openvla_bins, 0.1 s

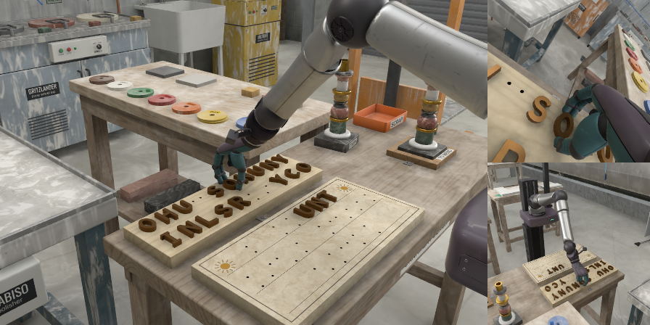R -34 47 1204, -2 90 43, -74 -30 60, 40, tips 16 17 125, 24 72 126, 6 72 126, -10 40 66, -21 39 60. Base. Camera 601, 1 -90 -43

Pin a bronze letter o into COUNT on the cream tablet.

128 123 126 128 128 128 64 128 132 127 127 126 127 128 126 128 128 127 126 128 128 126 128 128 128
